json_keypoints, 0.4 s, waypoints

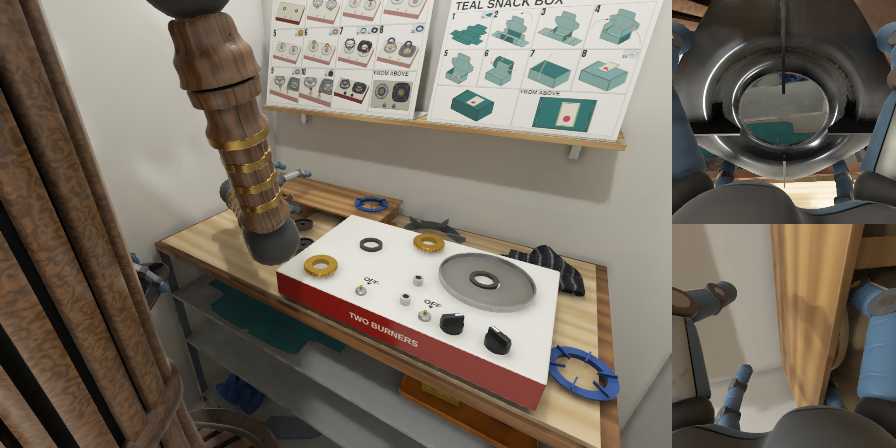R 780 -162 895, 87 -42 -27, 16 75 -64, 151, tips 0 -85 179, 85 0 179, 0 85 179, -84 0 179. L 219 166 806, 14 -10 -98, -17 98 -13, 195, tips 0 126 167, 127 0 167, 0 -127 167, -127 0 167. Base. Camera -374 -473 1362, 88 11 -47, 12 -99 -1
{"right": {"points": [675.5, -111.8, 927.0, 765.5, -226.0, 950.1, 793.7, -98.6, 840.1], "thumb": [0.0, -85.0, 178.8], "index": [84.7, 0.0, 178.9], "middle": [0.0, 85.3, 178.6], "ring": [-84.2, 0.0, 178.8]}, "left": {"points": [202.5, 178.6, 924.4, 201.2, 271.7, 792.7, 237.7, 61.1, 819.7], "thumb": [0.0, 126.4, 167.2], "index": [126.6, 0.3, 167.4], "middle": [0.0, -126.8, 167.5], "ring": [-126.8, 0.3, 167.4]}, "base": [0.0, 0.0, 0.000]}

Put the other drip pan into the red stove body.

{"right": {"points": [684.6, -115.9, 927.7, 774.7, -230.4, 948.6, 801.9, -101.8, 840.0], "thumb": [0.0, -85.0, 178.5], "index": [84.3, 0.1, 178.9], "middle": [0.0, 85.9, 179.0], "ring": [-84.6, 0.0, 178.8]}, "left": {"points": [202.7, 178.8, 925.2, 201.3, 271.8, 793.4, 237.9, 61.2, 820.6], "thumb": [-6.0, 85.4, 178.2], "index": [60.6, 0.3, 180.4], "middle": [1.0, -60.8, 179.5], "ring": [-64.8, 0.2, 179.5]}, "base": [0.1, 0.0, 0.000]}
